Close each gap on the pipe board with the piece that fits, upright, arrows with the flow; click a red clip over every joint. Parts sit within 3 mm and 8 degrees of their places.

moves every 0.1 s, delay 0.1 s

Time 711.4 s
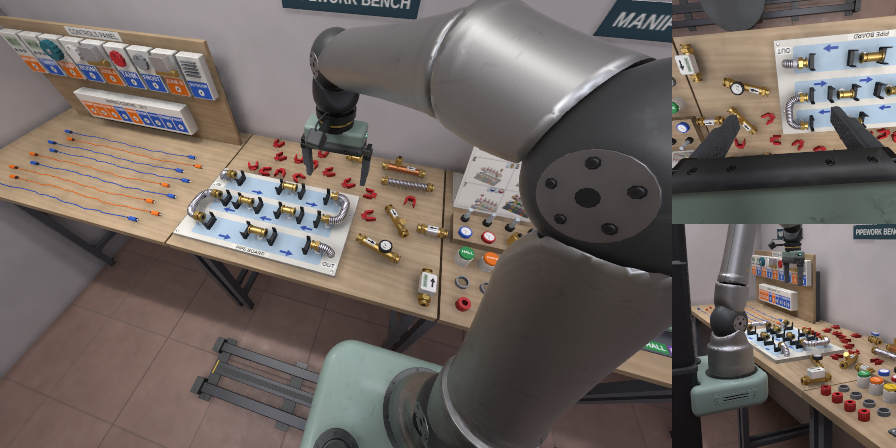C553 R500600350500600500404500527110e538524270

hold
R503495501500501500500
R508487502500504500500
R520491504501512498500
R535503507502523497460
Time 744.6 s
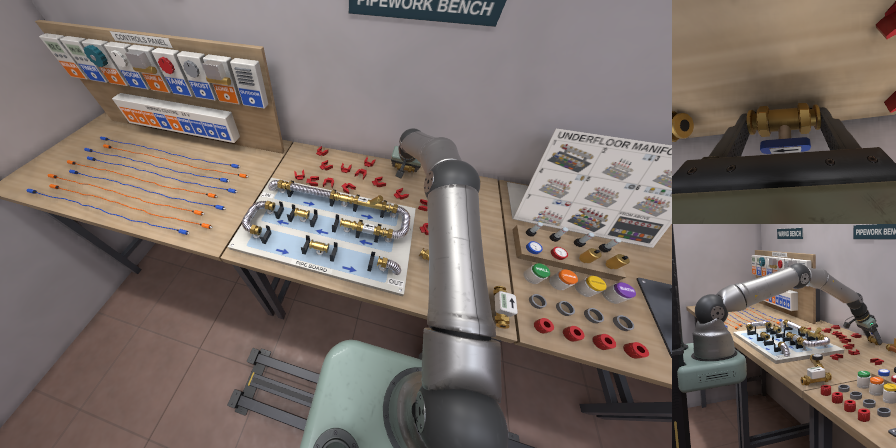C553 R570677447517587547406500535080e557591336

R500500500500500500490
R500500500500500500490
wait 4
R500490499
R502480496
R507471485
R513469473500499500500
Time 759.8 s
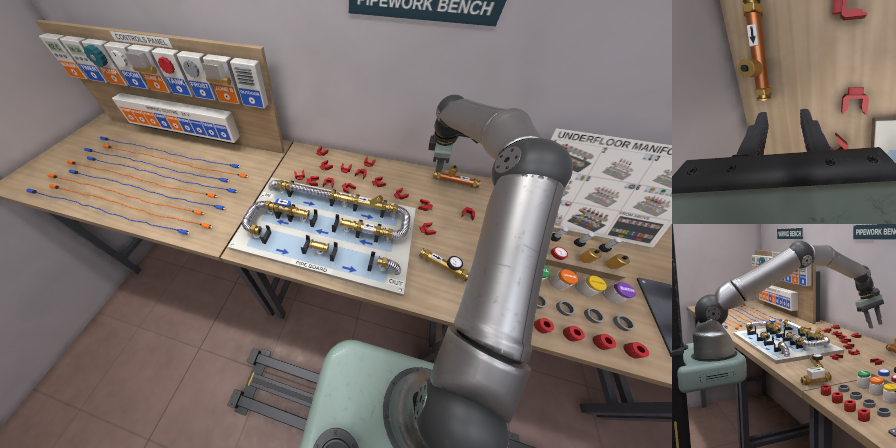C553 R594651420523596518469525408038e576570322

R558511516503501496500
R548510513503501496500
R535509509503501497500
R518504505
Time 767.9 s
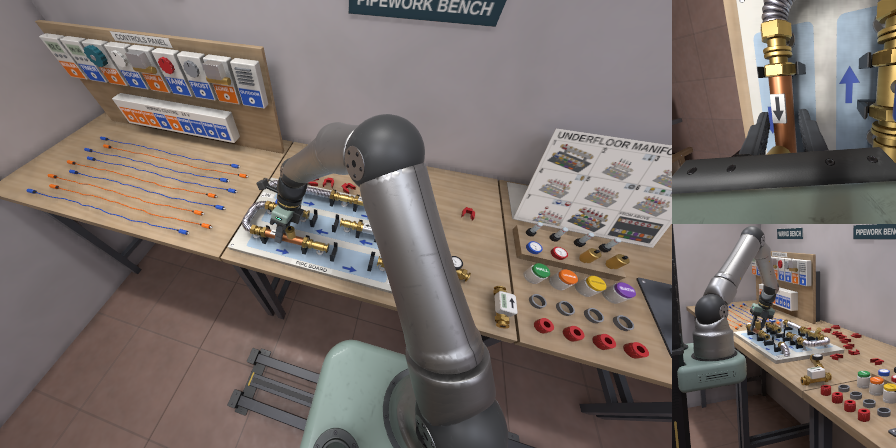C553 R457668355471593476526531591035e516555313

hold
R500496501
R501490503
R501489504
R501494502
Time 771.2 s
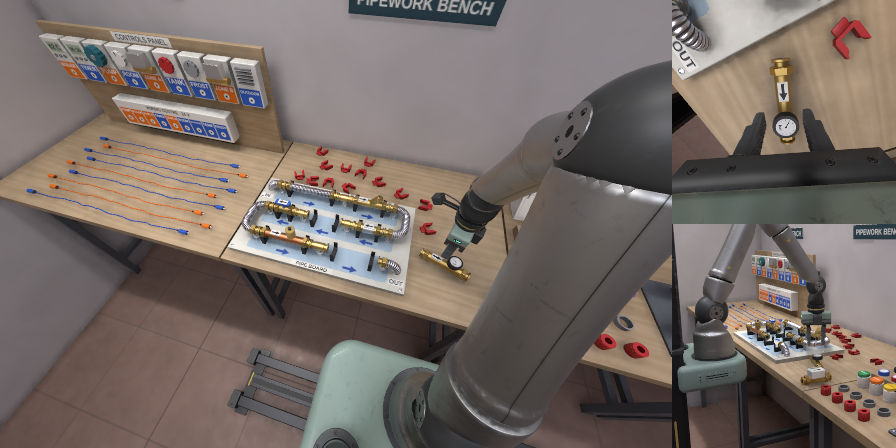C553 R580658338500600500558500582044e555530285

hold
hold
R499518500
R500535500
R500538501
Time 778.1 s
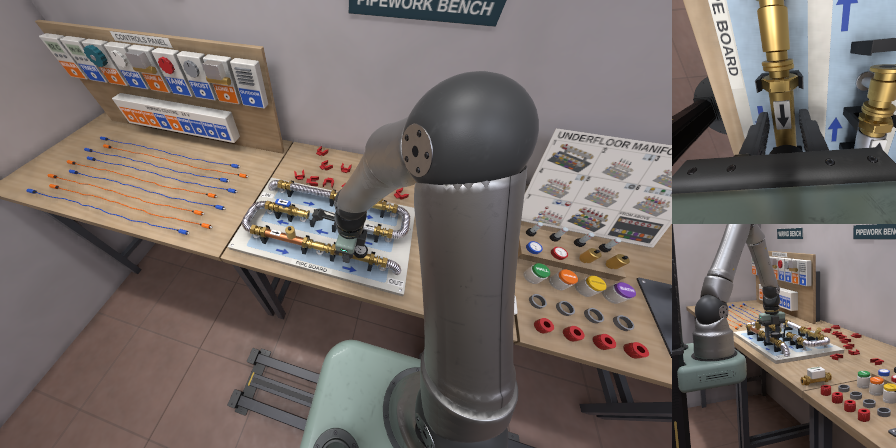C553 R509668340501600500527500596036e527535293

R502474499
R506468498500502500524
R517464494500508500500
R531464489500515500500
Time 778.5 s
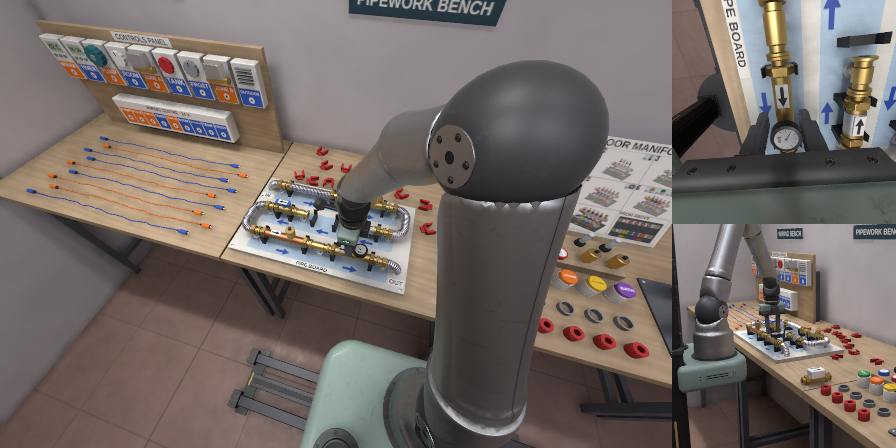C553 R511656339501600500530500595050e530530285

R544471485500522500500
R552481482500527500500
R556489480500527500500
R558494479499525500500
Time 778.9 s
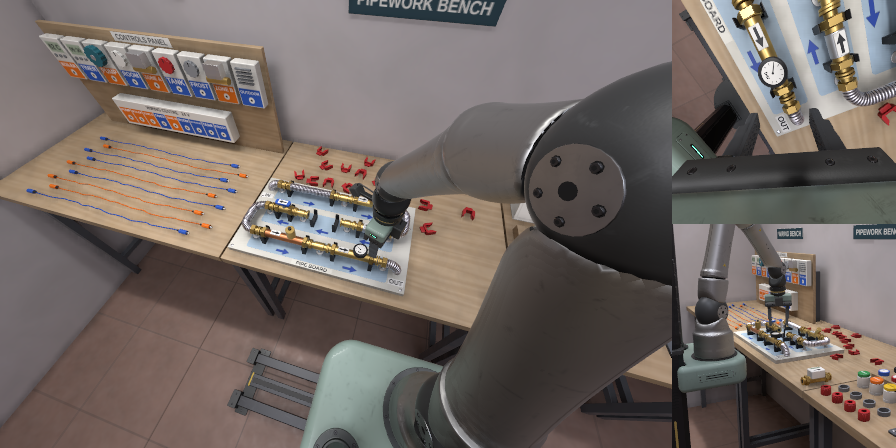C553 R532645332500600500561500579060e538523269

R558499480499523500500
R558502480500522500500
R558505480500521499500
R558507480500521499500
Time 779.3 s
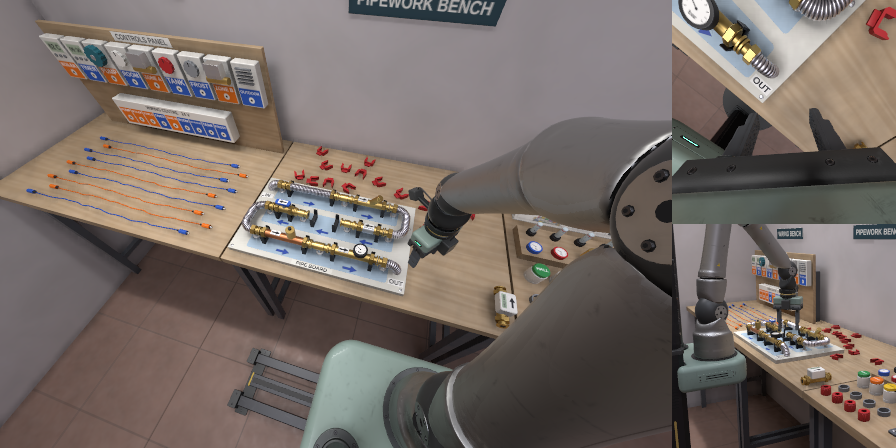C553 R558644323499600500585500552060e545521261

R558509480500521499500
R557510480500521499500
R557512481500522500500
R558514481500523500500
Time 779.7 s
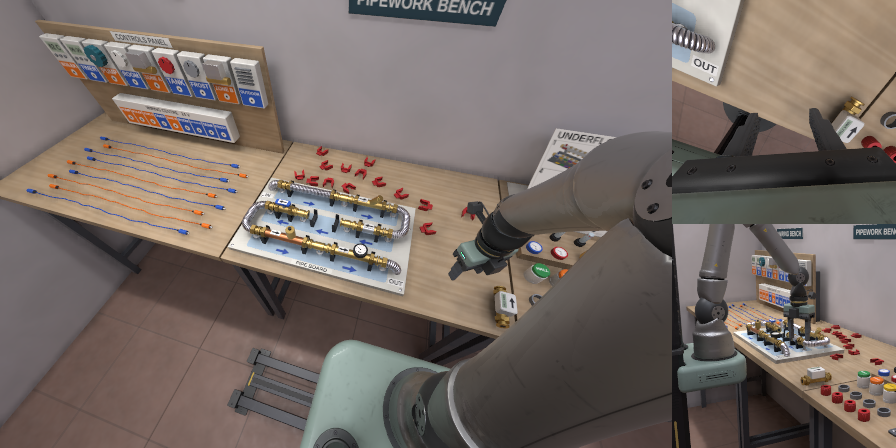C553 R583648314500600500598500522060e549522263

R557516480500525499500
R554516481500526499500
R544515485500523499500
R531512490500519499500
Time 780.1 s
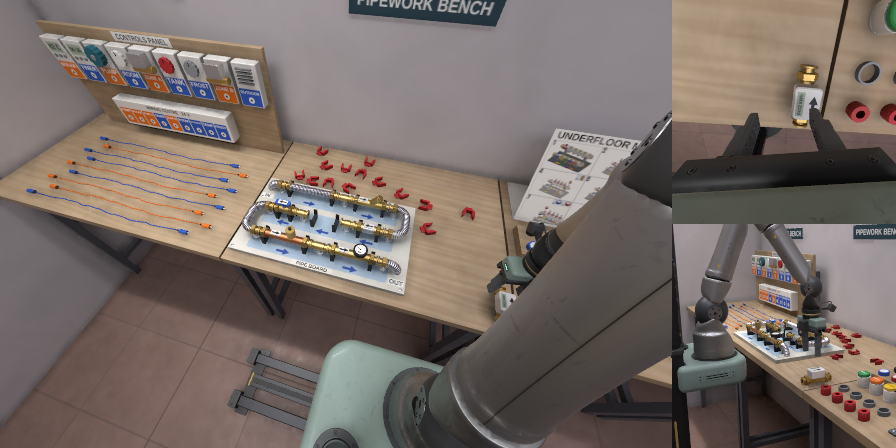C553 R608655306500600500599500483060e558526273

R516506495500511500500
hold
hold
R499500500
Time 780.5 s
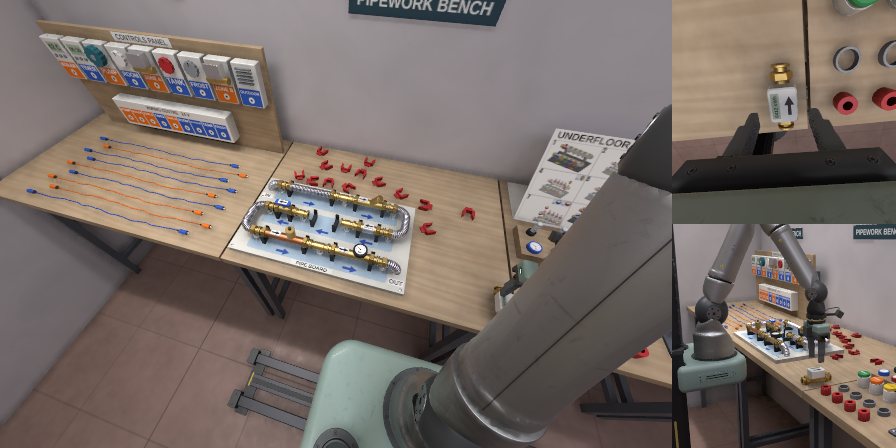C553 R614658304500600500595501470060e563528278

hold
hold
R500518500
R500535500
R500538500
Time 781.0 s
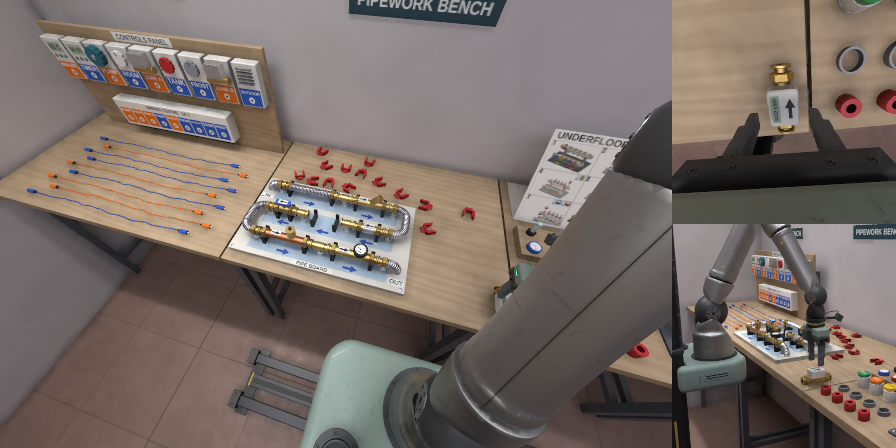C553 R614663304500600500595500470060e565530281

R499532500
R500525500500500499500
R500518500
R500508500500500500500
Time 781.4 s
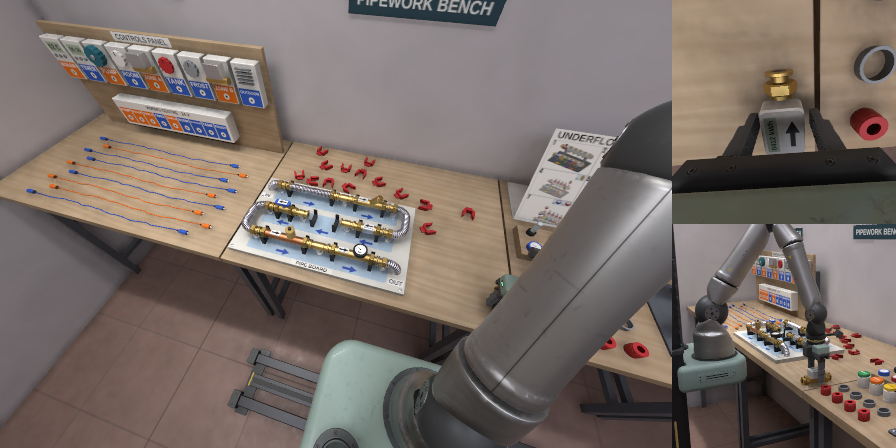C553 R614676303500600500595500470060e574537289

R500502500
hold
R500500500500500500460
R500500500500500500460
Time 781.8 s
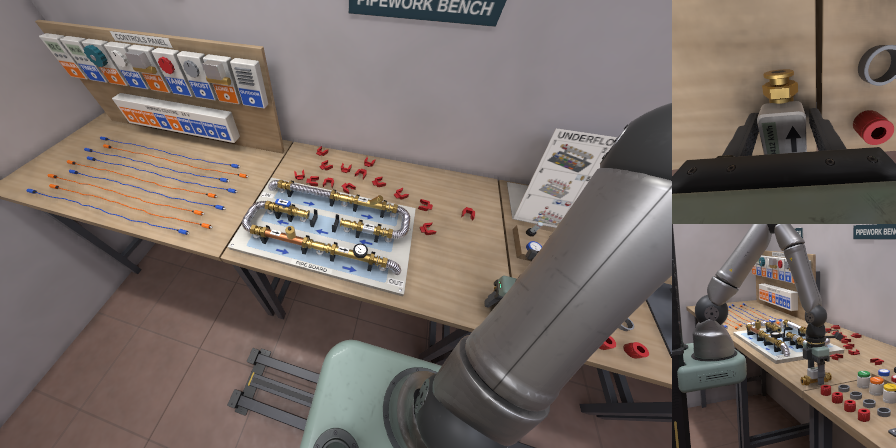C553 R614678303500600500595500470060e575538290

R500500500500500500460
R500500500500500500490
R500500500500500500490
R500500500500500500490
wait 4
R500490500
R499480501e487488488
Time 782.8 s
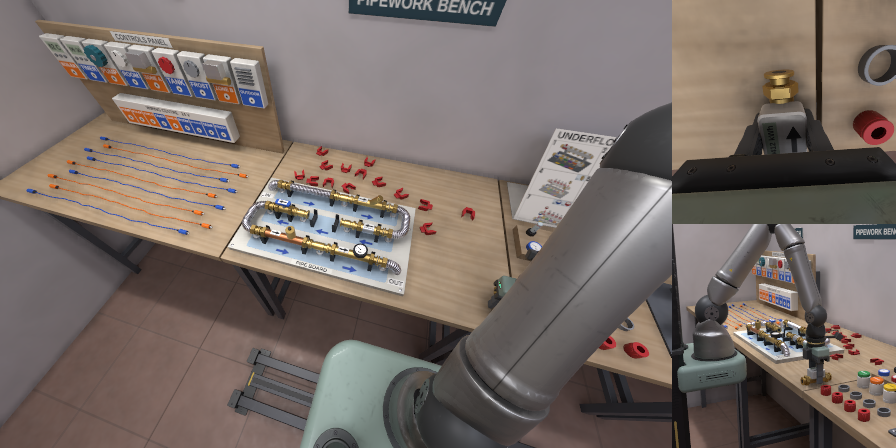C553 R614677303500600500595500470042e575538290

R492473505500498500500
R483469510500494500500
R467468518500486500500
R455471525500480500500
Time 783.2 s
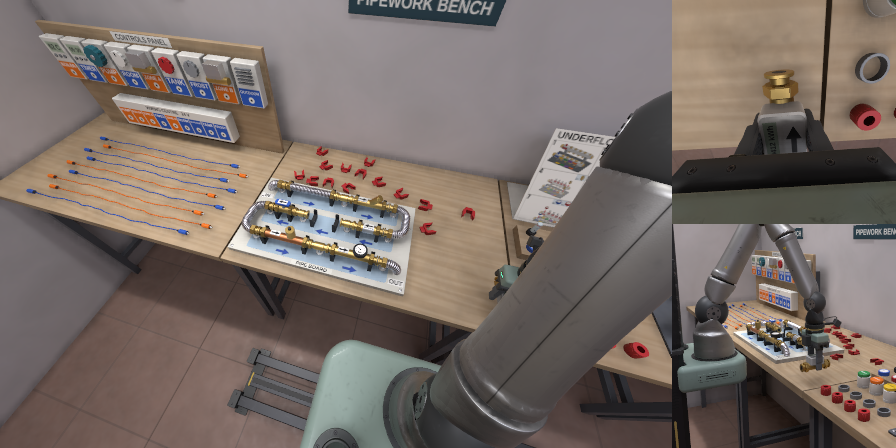C553 R608665307500600500597500477042e566532284

R448476530500478500500
R445481531500478500500
R445485530500479501500
R445487531500480501500
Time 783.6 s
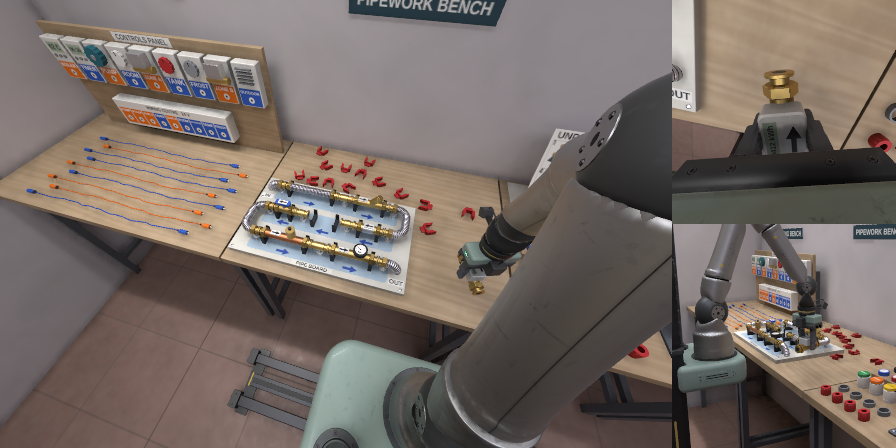C553 R585655320501600500599499511042e552526276

R444489532500481500500
R444491532500482500500
R443493532500482501500
R444494532500482501500
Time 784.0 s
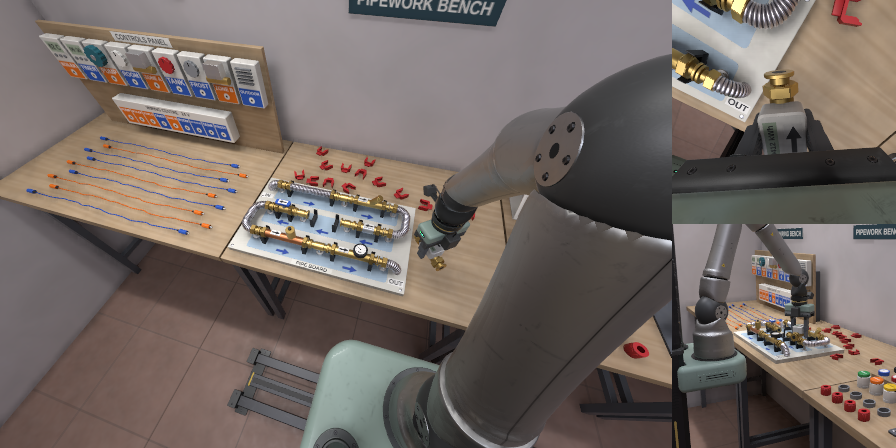C553 R560651334501600500592499539042e544525275

R444496533500482500500
R443497532500483500500
R443498532501482500500
R444499532501482501500
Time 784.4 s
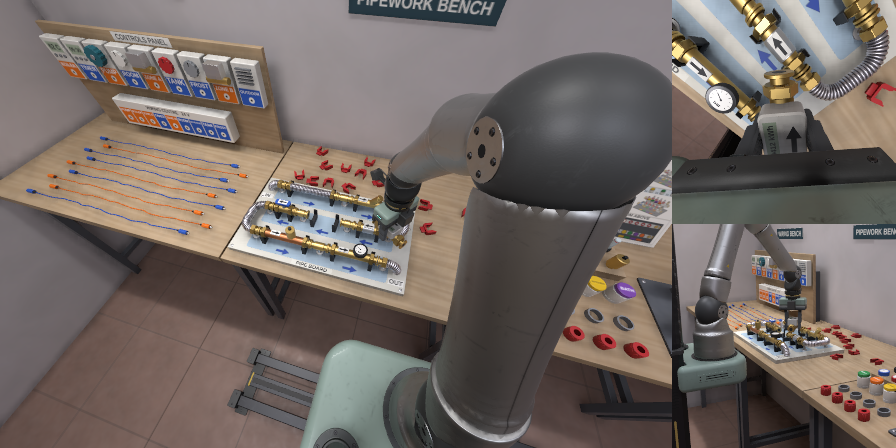C553 R534650348501600499578500563042e536528282

R444501532500481501500
R443502533500480500500
R443505532500478500500e482520528
R446507530500477500500
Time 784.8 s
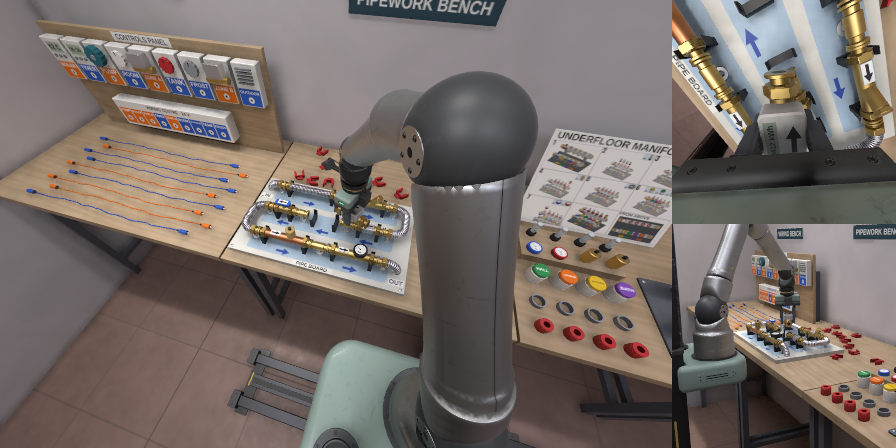C553 R509651362501600500555500584042e527535292

R457508525501479501500
R468507518501483501500
R484504510500490500500
R496501504500497500500
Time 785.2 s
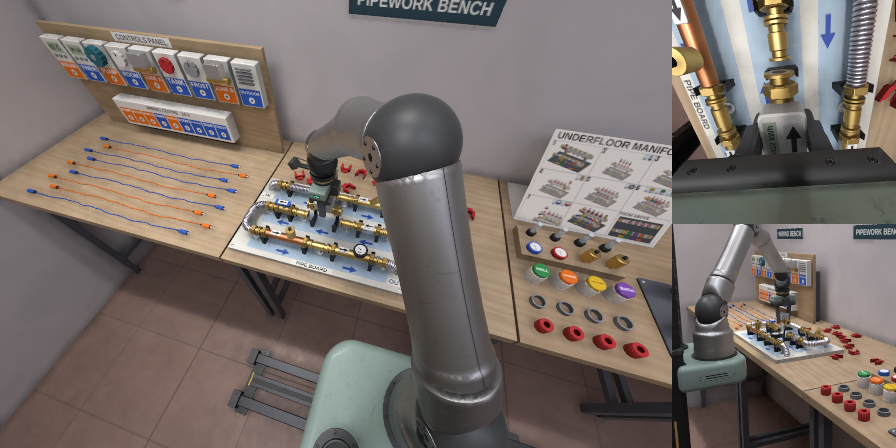C553 R491654372501600500529500596042e520544302

hold
hold
R501507499499500497500
R502514499499500495500
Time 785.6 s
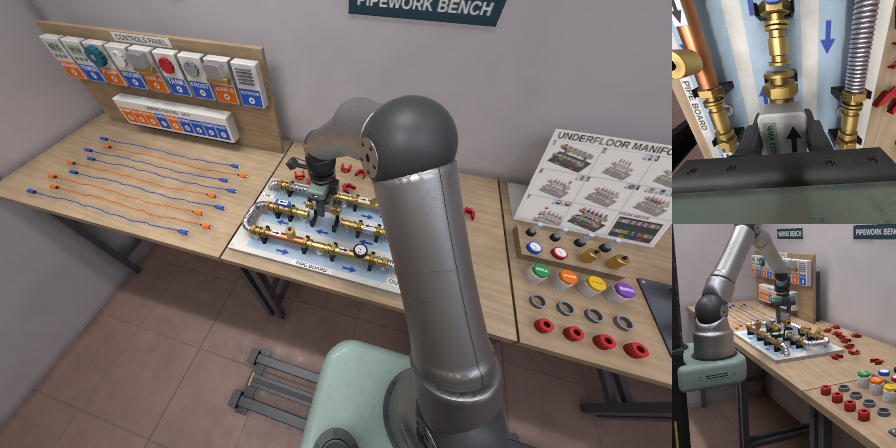C553 R491655373501600500528500596042e519545303

R501514500499500496500
R501509500
R501507500
R500504500
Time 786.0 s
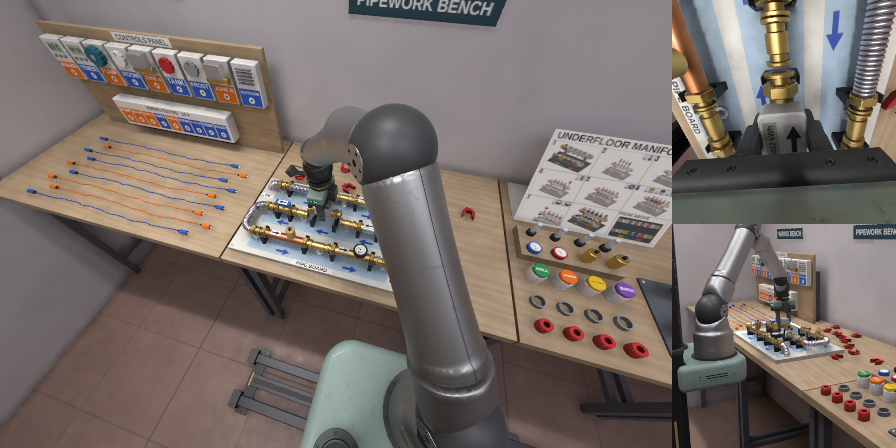C553 R491661372506600498528500596042e516548306

R498501500
R497500500
R498501501501500503500
R499503501502500505500
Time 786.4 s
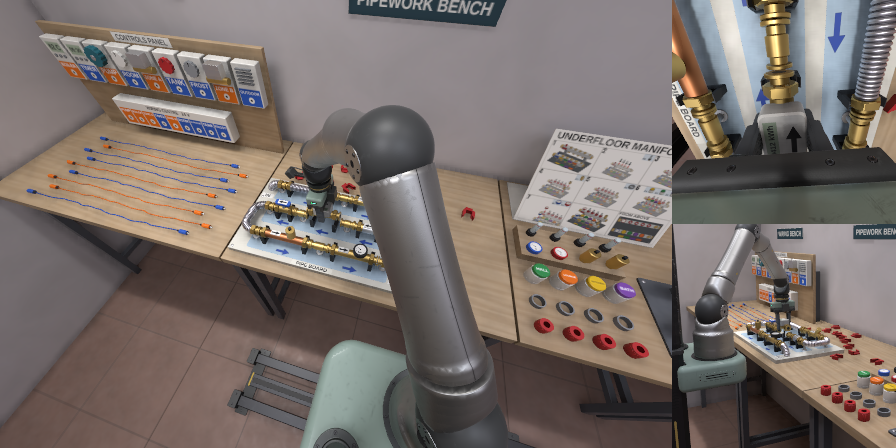C553 R491662372505600499528500596042e515549306

R500507500501500504500
R500511499
R500512500
R500510500
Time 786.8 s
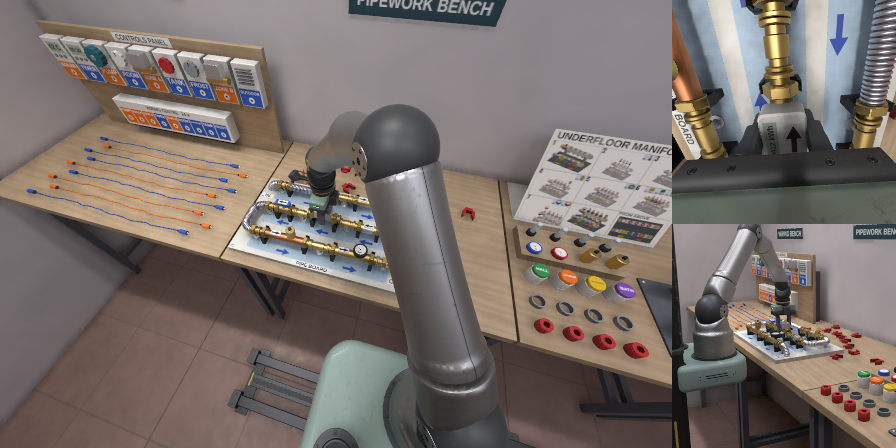C553 R491666372501600500528500596042e517549308

R500506500
R500503500
R500501500
hold
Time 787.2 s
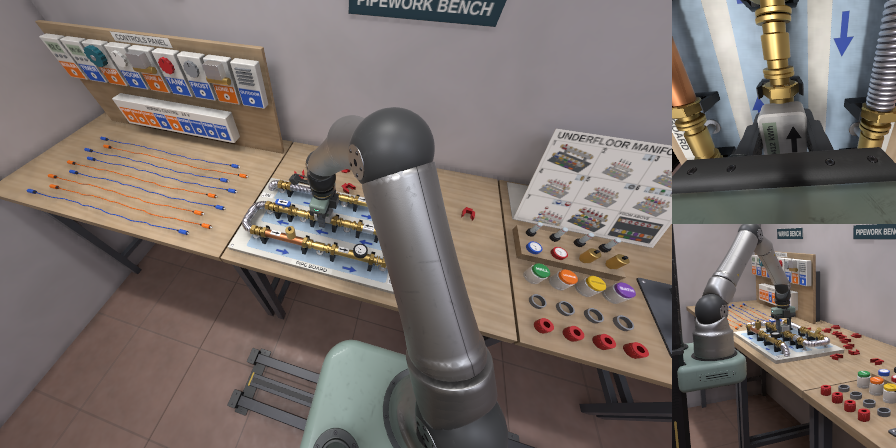C553 R491669373501600500527500596042e517551309

hold
R500501500500500500510
R500501500500500500508
hold
hold
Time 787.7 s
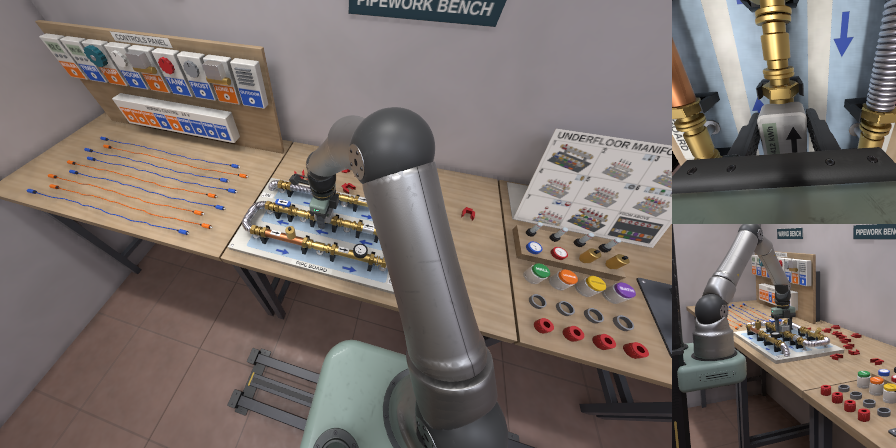C553 R491669373500600500527500596050e517551309

hold
hold
R500492500
R500482500
R501474500
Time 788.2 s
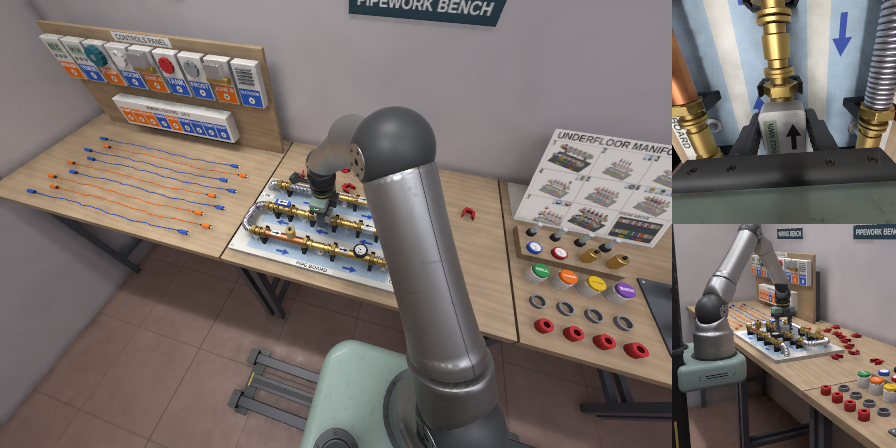C553 R491667372501600500528500596050e517551309

R503470500500501500500
R513469501501505500500
R526471502502511501503
R543477504503519502500
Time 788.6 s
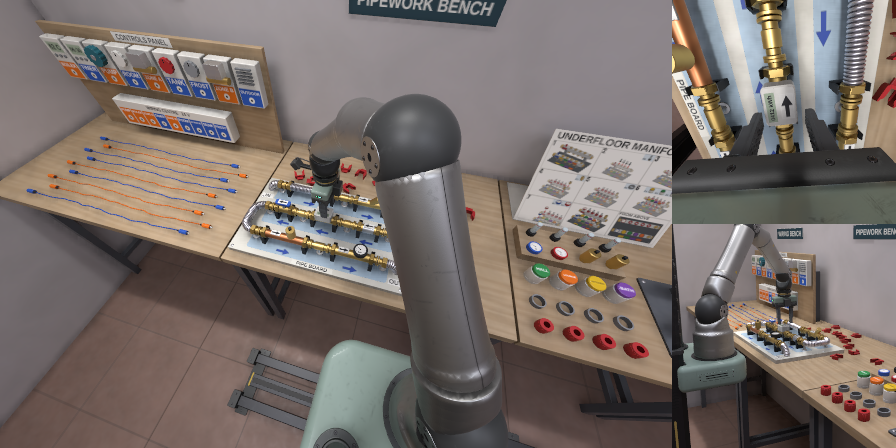C553 R495654373500600501533499594050e520544303

R556484505503525502500
R562491506504526502500
R563497506504525502500
R563500506504523502500e523496498
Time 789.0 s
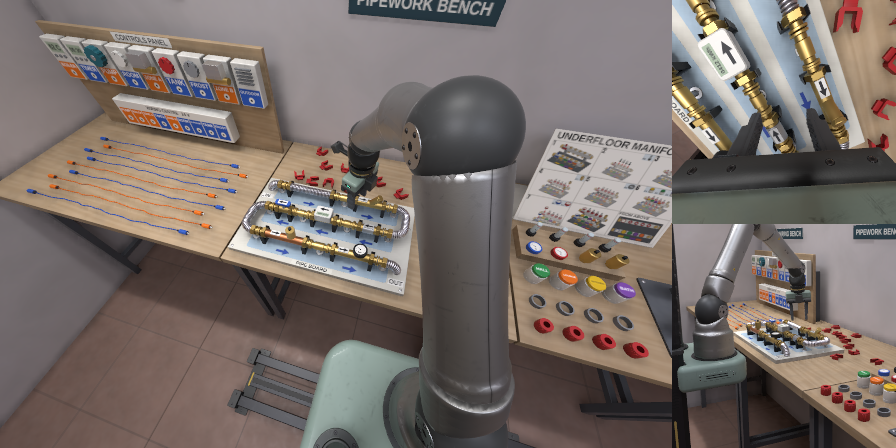C553 R520647375498600508565495576053e529538297

R564503506503522501500e523498501
R563505506503521501500
R562506506503520501500
R563507506503520501500
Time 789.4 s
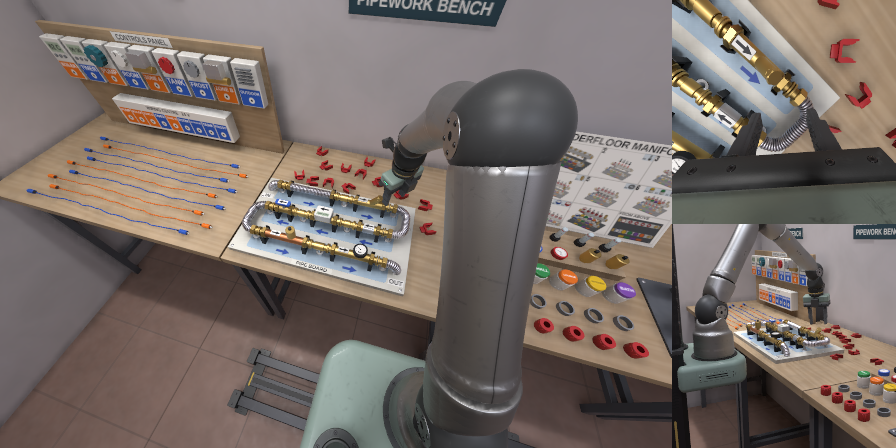C553 R548649378499599513587494550053e538537298

R563509506504520501500
R563511506504520502500
R563511506504520502500
R563513506503521501500
